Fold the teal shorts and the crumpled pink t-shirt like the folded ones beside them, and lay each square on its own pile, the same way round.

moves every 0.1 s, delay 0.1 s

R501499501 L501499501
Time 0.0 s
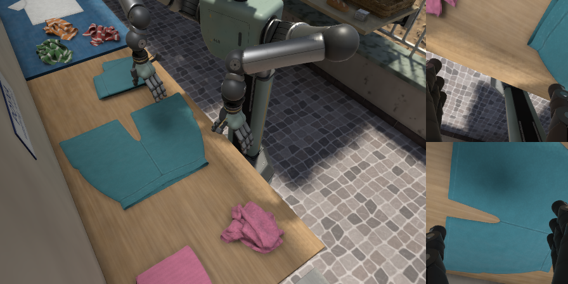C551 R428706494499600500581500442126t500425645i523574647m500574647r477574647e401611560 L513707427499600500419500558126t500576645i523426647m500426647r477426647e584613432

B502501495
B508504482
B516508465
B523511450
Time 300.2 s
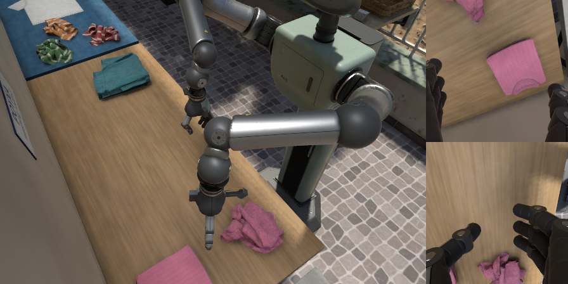C551 R482708440495600497582506558040t500470645i523528646m500528646r477528647e477614513 L493694340491599494511495401126t500576645i523426647m500426647r477426647e574615358

R504494498501500498500e503495495 L492494482501483501500e480502514
R504495499501500498500e502498495 L492495484502484500500
R503495499 L493494485501486500500
R502496499501501499500 L495497486501487500500
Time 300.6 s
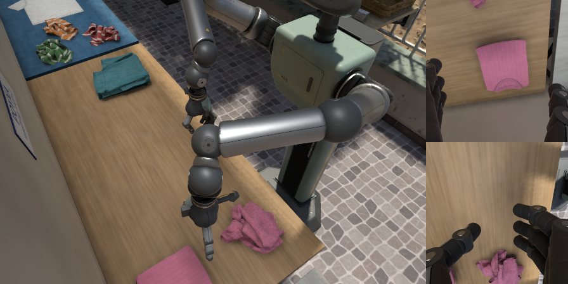C551 R484705439498600499582503557040t500470645i523528646m500528646r477528647e479611512 L489692332492600495535498406126t500576645i523426647m500426647r477426647e566616363

R503496499 L496498487501488501500
R504496499500500499500 L497499488501489501500
R503496499500500499500 L499499490501490500500e482510514
R502497500 L499498493501492500500e484508513
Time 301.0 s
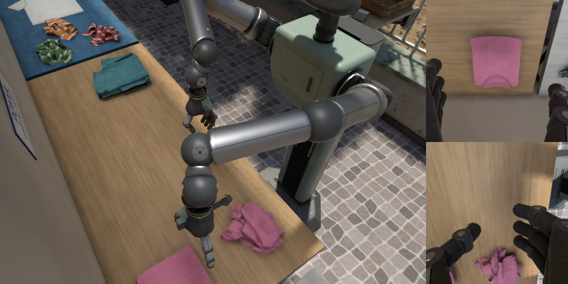C551 R484704438499600500583501556040t500470645i523528646m500528646r477528647e479611511 L487691326492600495551500414126t500576645i523426647m500426647r477426647e559621367

R502498501500500499500 L500498497500495500500
hold
hold
hold
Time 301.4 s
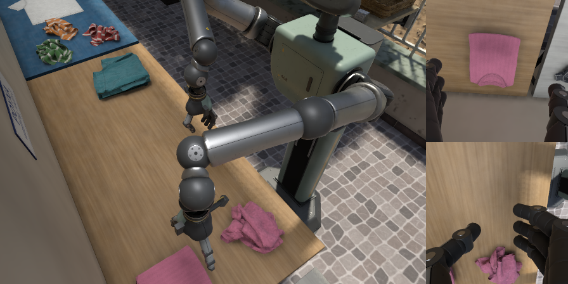C551 R485703438500600500583500556040t500470645i523528646m500528646r477528647e479610511 L486691324493600495556500417126t500576645i523426647m500426647r477426647e555622370

hold
hold
L503500503
L504500503
hold
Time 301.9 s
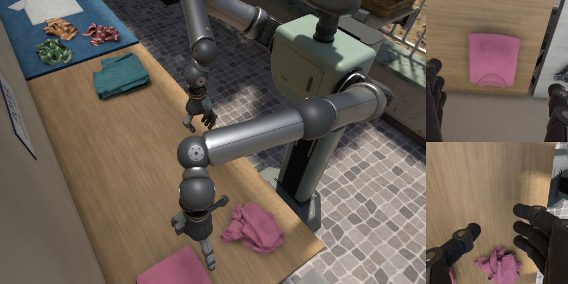C551 R485703438500600500583500556040t500470645i523528646m500528646r477528647e479610511 L486691325493600495556500417126t500576645i523426647m500426647r477426647e556622370

hold
hold
L508501506
L515502512501500499500e520488487
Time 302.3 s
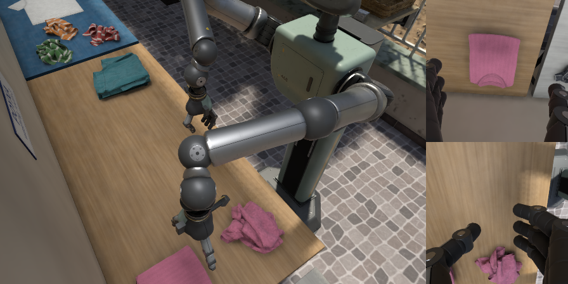C551 R485703438500600500583500556040t500470645i523528646m500528646r477528647e479610511 L486691325493600495556500417126t500576645i523426647m500426647r477426647e556621369

L521502515e525485484
L524503518501500499500
L526504520501500498500
L527505522501500498500
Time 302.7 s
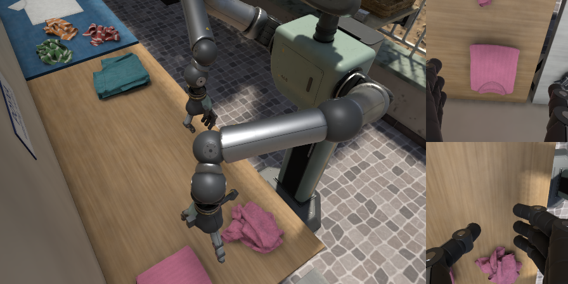C551 R485703438500600500583500556040t500470645i523528646m500528646r477528647e479610511 L494692331494600496556500417126t500576645i523426647m500426647r477426647e568615361

L529507524502500498500
L530507525502500498500
L531508525502500497500e523493492
L532509526502500497500e522492494
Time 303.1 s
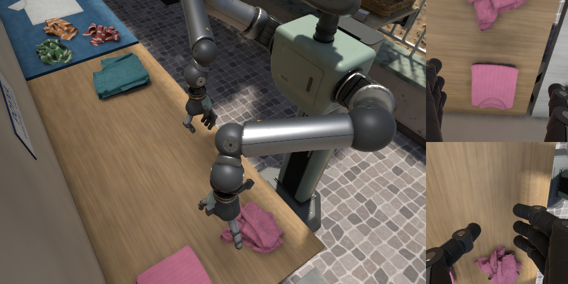C551 R485703438500600500583500556040t500470645i523528646m500528646r477528647e479610511 L505695340497600498556500417126t500576645i523426647m500426647r477426647e581614354

L533510527502500497500e520497492
L532511527502500497500e518503491
L530512526502500497500e516505491
L528513524502500497500e514505492
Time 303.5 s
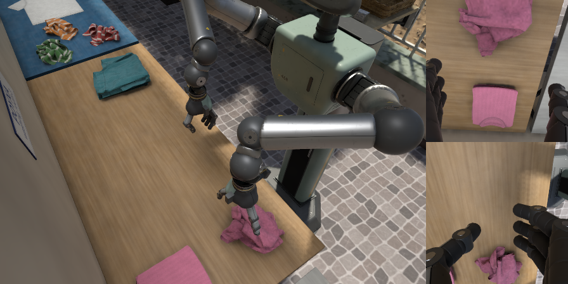C551 R485703438500600500583500556040t500470645i523528646m500528646r477528647e479610511 L519700352501600500556500417126t500576645i523426647m500426647r477426647e591612350

L527513523502500497500
L525513522502500498500
L522512520502500498500
L520511518502500498500
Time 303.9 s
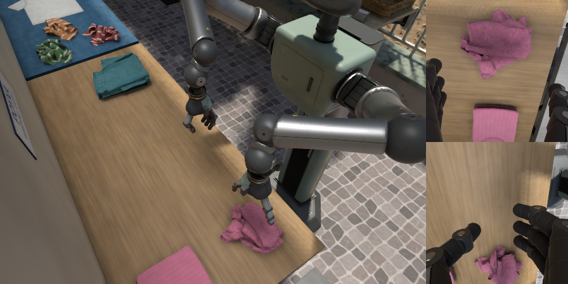C551 R485703438500600500583500556040t500470645i523528646m500528646r477528647e479610511 L531706362504600503556500417126t500576645i523426647m500426647r477426647e598614347

L517510515502500498500
L513508512
L508504507
hold
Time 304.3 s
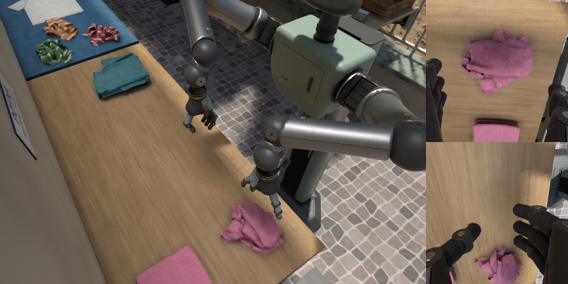C551 R485703438500600500583500556040t500470645i523528646m500528646r477528647e479610510 L538711368507600505556500417126t500576645i523426647m500426647r477426647e601617344

hold
hold
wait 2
L499499501
hold
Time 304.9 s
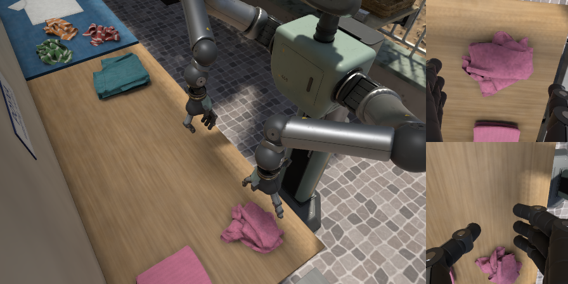C551 R485703438500600500583500556040t500470645i523528646m500528646r477528647e479610510 L538711369507600505556500417126t500576645i523426647m500426647r477426647e601617344

hold
L500499501
hold
Lt500498500i500501500m500501500r500502500
L497500500t500495500i500505500m500505500r500505500
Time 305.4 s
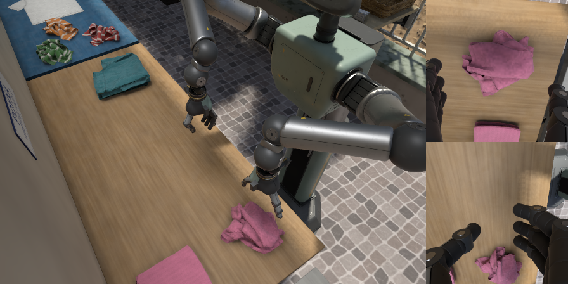C551 R485703438500600500583500556040t500470645i523528646m500528646r477528647e479610510 L538711369507600505556500417126t500576645i523426647m500426647r477426647e601617344

L493501498t500492500i500508500m500508500r500508500
L491502497499500501500t500490499i500510499m500510499r500509499
L490503496t500490499i500510499m500510499r500510499e490498504
L488503496499500501500t500492499i500510499m500510499r500510499
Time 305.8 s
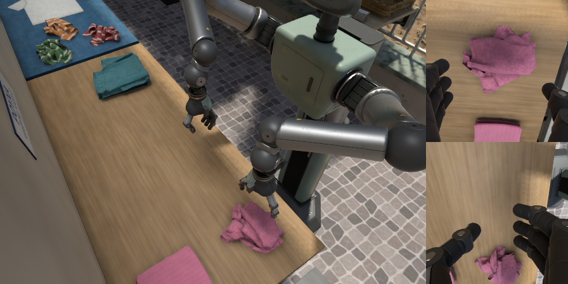C551 R485703438500600500583500556040t500470645i523528646m500528646r477528647e479610510 L534712367506600505556500417112t500566645i523436647m500436647r477436647e598617345

R501499501 L487504496499500501500t500493500i500510500m500510500r500511500
L486505496499500502500t500494500i500511500m500511500r500511500
L486506495t500493499i500511500m500511500r500511500
L486507494499500502500t500493499i500512500m500512500r500511500
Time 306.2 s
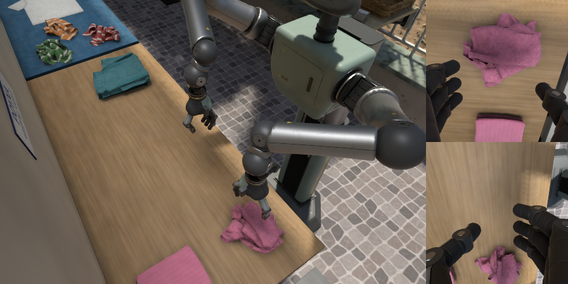C551 R485703438500600500583500556040t500470645i523528646m500528646r477528647e479610510 L528714365504600503556500417091t500558645i523449646m500449646r477449646e594618346

L486509495t500492499i500512500m500512500r500512500
L486510495499500502500t500491500i500512500m500512500r500512500
L486510495498500502500t500490500i500505500m500505500r500505500
L488511496498500502500t500490500i500505500m500505500r500505500
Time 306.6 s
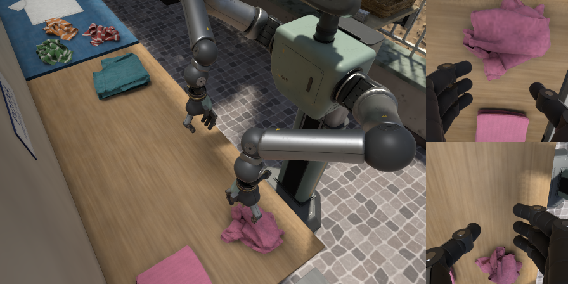C551 R485703438500600500583500556040t500470645i523528646m500528646r477528647e479610510 L521719362502600502556500417067t500548645i523463646m500463646r477463646e588621347

L488511496t500490500
L489513496499500502500t500494500i500501500m500501500r500500501
L489513496t500493500i500505500m500505500r500505500
L491515497t500499500i500501500m500501500r500501500
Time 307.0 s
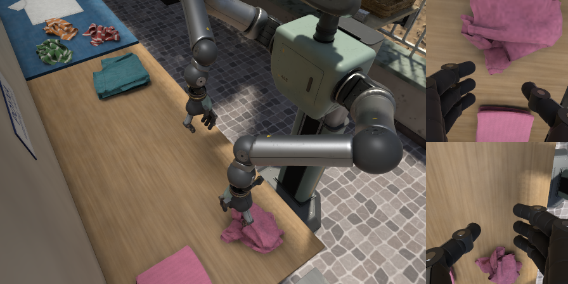C551 R485703438500600500583500556040t500470645i523528646m500528646r477528647e479610510 L516724360500600500556500417057t500540645i523465646m500465646r477465647e584623347

L491516497t500497500
L491517498t500497500e487517500
L492517498m500499500e489518499
L495517498t500498500
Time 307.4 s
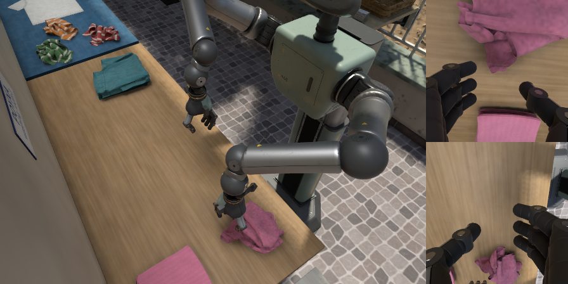C551 R485703438500600500583500556040t500470645i523528646m500528646r477528647e479610510 L512733358500600500556500417052t500536645i523467646m500467647r477466647e579630347

L496516499
L499514500
L500513501
L501512501
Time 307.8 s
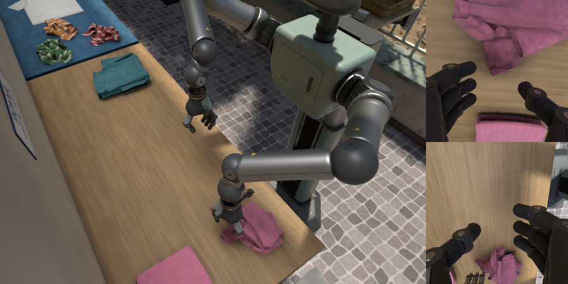C551 R485703438500600500583500556040t500470645i523528646m500528646r477528647e479610510 L510739357500600500556500417052t500536645i523466646m500466647r477466647e577634347

L501511501
L501510501
L500508501
L500504501
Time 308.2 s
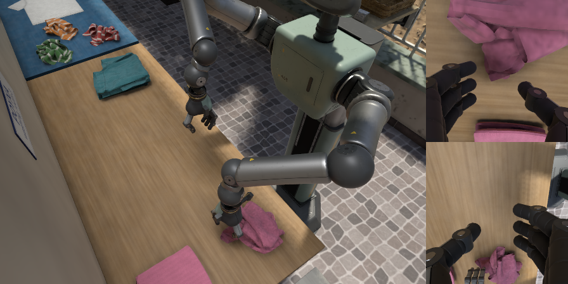C551 R485703438500600500583500556040t500470645i523528646m500528646r477528647e479610510 L510744357500600500556500417052t500536645i523466646m500466647r477466647e575637347

L501501501
hold
hold
L502503500
L503507500
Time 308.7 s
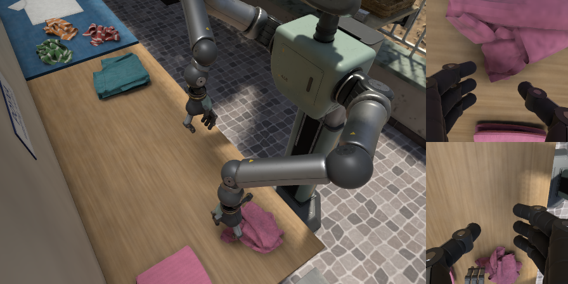C551 R485703438500600500583500556040t500470645i523528646m500528646r477528647e479610510 L510745357500600500556500417052t500536645i523466646m500466647r477466647e575638347

L503511499
L503513499
L503515500
L503516500
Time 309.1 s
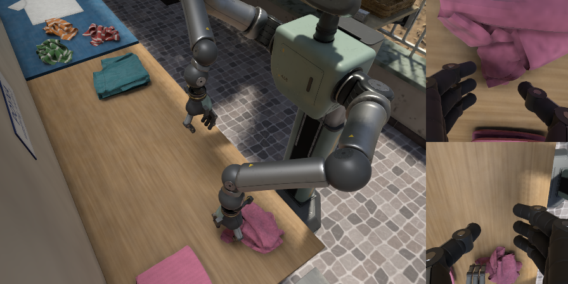C551 R485703438500600500583500556040t500470645i523528646m500528646r477528647e479610510 L511750357500600500556500417052t500536645i523466646m500466647r477466647e575640346

L502515501e493508503
L502514501
L501511501
L502509501
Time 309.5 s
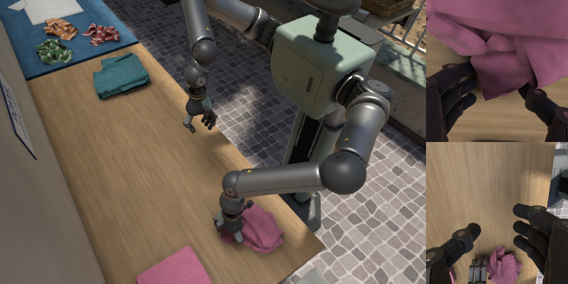C551 R485703438500600500583500556040t500470645i523528646m500528646r477528647e479610510 L512757357500600500556500417052t500536645i523466646m500466647r477466647e573644347

L501505501
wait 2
Lt500498500i500502500m500502500r500502500
Lt500495500i500505500m500505500r500505500
Lt500492500i500508500m500508500r500508500
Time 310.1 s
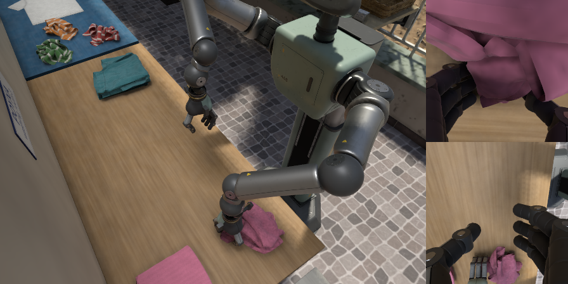C551 R485703438500600500583500556040t500470645i523528646m500528646r477528647e479610510 L512759357500600500556500417051t500536645i523467647m500466647r477466646e573646347

Lt500489500i500511500m500511500r500511500
Lt500488500i500512500m500512500r500512500
Lt500488500i500512500m500512500r500512500
Lt500488500i500511500m500511500r500511500
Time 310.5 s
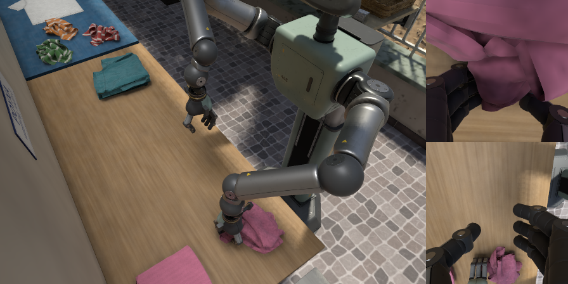C551 R485703438500600500583500556040t500470645i523528646m500528646r477528647e479610510 L512759357500600500556500417031t500526645i523477647m500477647r477477647e573646347

Lt500493498i500504499m500504499r500503499
Lt500481492i500510496m500510496r500510496
Lt500472484i500516493m500516493r500516493
Lt500473485i500516494m500516494r500516494
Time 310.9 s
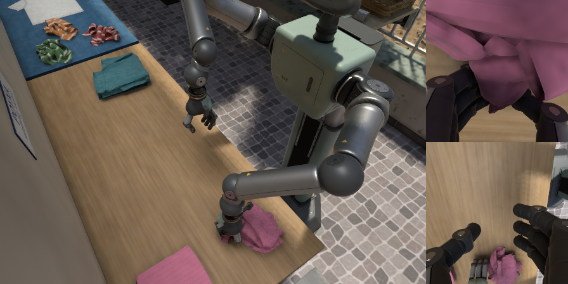C551 R485703438500600500583500556040t500470645i523528646m500528646r477528647e479610510 L512759357500600500556500417009t500514643i523487646m500487646r477486645e573646347

Lt500480488
Lt500482490i500507498m500515495r500505499
Lt500486493i500504499m500514496r500500501
Lt500489495i500502500m500512496r500498502
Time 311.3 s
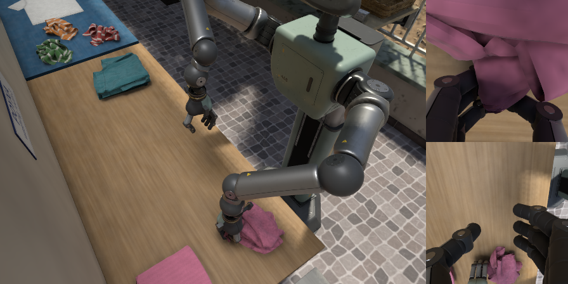C551 R485703438500600500583500556040t500470645i523528646m500528646r477528647e479610510 L512759357500600500556500417002t500506641i523496644m500486646r477499642e573646347

Lt500492497i500501500m500511497r500497502
Lt500495498i500500501m500510497r500496502
Lt500498500i500499501m500508498r500495502
Lt500500501i500498501m500507498r500495502
Lt500502501i500498501m500506499r500496502
Lt500502501i500498501r500497502
